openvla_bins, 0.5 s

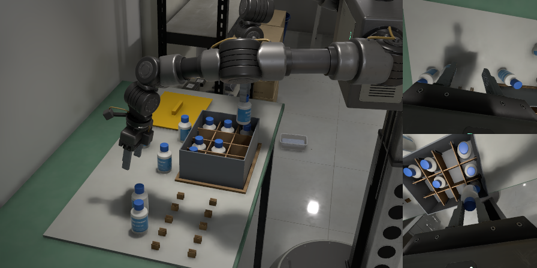R 138 -121 1654, -1 85 53, 36 -49 79, 26. L -198 71 1483, -20 79 58, 36 -48 80, 60. Base. Camera 1824, 2 -85 -52

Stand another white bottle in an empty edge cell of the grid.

128 128 128 128 128 128 39 128 128 128 128 128 128 138 129 128 151
